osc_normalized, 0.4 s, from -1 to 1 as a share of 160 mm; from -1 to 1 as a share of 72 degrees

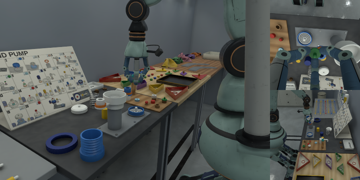R 302 83 179, 0 -2 -100, 45 89 -1, 22, tips 0 -20 146, 17 10 146, -15 8 146. Base. Camera -79 701 376, 50 -81 -31, -84 -54 4

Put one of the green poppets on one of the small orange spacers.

[0.087, 0.638, 0.088, 0.002, 0.000, -0.082, 0.90, 0.000, 0.000, 0.000, 0.000, 0.000, 0.000, 0.000, 0.000, 0.000, 0.000, 0.000, 0.000]
